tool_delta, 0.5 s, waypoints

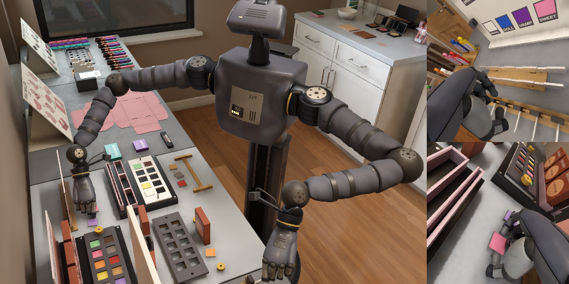R -434 1024 1040, 0 100 0, 36 0 -93, 18, tips 17 24 106, 17 70 106, 6 44 73, -10 40 65, -22 39 58. L 158 855 646, 0 100 0, 41 0 91, 10, tips 17 -29 106, 17 -65 108, 6 -44 74, -10 -40 66, -22 -39 59. Base. Camera 1019, 1 56 83, 100 -1 0

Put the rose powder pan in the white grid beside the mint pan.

R506497475500501500483t500504500i500495500m500500494r500500494l501501496 L501501500499500501499t500500500i501500500m500501499r500500500l501500500 B500500500
